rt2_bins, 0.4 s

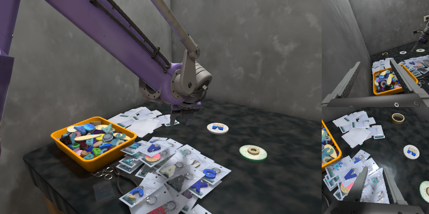R 442 -505 129, 60 3 -80, 5 -100 -1, 41. L 428 12 323, 66 -75 -8, -75 -63 -21, 80. Camera -191 -403 451, 92 -6 -38, -8 -100 -4

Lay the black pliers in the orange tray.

0 87 188 123 126 131 165 157 128 128 128 128 128 128 0
